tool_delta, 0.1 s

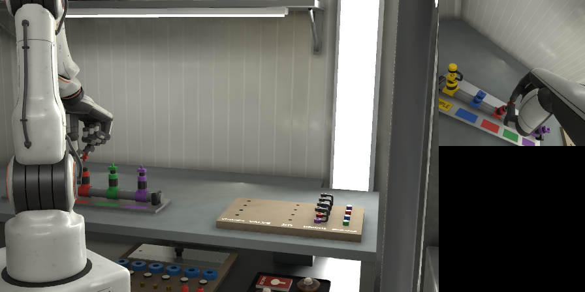R -381 344 1598, 0 100 0, 34 0 94, 1, tips 24 50 155, 26 79 157, 9 64 90, -14 61 80, -31 59 72. Base. Camera 472, 0 19 98, 100 -1 0

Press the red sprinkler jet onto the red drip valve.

R500500504500500500499t501510495i502491495m500500501r500500499l500500501 B500500500
